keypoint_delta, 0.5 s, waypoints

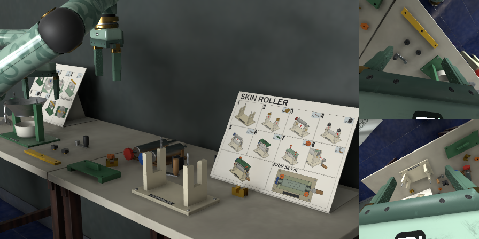R -195 175 1279, 0 100 0, -51 0 86, 110. L -509 314 1724, 1 100 -1, -97 1 24, 110. Base. Camera 547, 0 23 97, 100 1 0

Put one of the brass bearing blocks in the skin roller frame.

R501500500 L501500500499499501499499499 B560466564
